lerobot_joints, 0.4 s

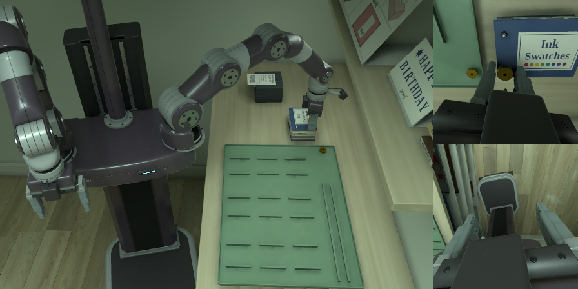R joints -13 -8 14 118 0 55 13, 326 -123 309, 0 0 -100, 0 -100 0, 94. L joints 108 57 9 71 0 44 138, -93 668 72, 0 -1 -100, -91 41 0, 32. Torso joints 723. Base. Camera 1040 132 1122, -72 12 -69, 18 98 -3
{"right_j1.pos": -13.5, "right_j2.pos": -7.7, "right_j3.pos": 14.3, "right_j4.pos": 117.9, "right_j5.pos": 0.0, "right_j6.pos": 55.4, "right_j7.pos": 13.5, "right_grip.pos": 100, "left_j1.pos": 107.7, "left_j2.pos": 56.6, "left_j3.pos": 8.5, "left_j4.pos": 71.3, "left_j5.pos": 0.0, "left_j6.pos": 43.8, "left_j7.pos": 138.4, "left_grip.pos": 34, "t1.pos": 723.0, "forward.pos": 0.0, "left.pos": 0.0, "turn_left.pos": 0.0}

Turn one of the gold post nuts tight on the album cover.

{"right_j1.pos": -13.5, "right_j2.pos": -7.6, "right_j3.pos": 14.3, "right_j4.pos": 117.9, "right_j5.pos": 0.0, "right_j6.pos": 55.4, "right_j7.pos": 13.5, "right_grip.pos": 100, "left_j1.pos": 107.8, "left_j2.pos": 56.3, "left_j3.pos": 8.7, "left_j4.pos": 71.6, "left_j5.pos": 0.2, "left_j6.pos": 43.3, "left_j7.pos": 138.3, "left_grip.pos": 9, "t1.pos": 723.0, "forward.pos": -0.3, "left.pos": 0.0, "turn_left.pos": 0.0}
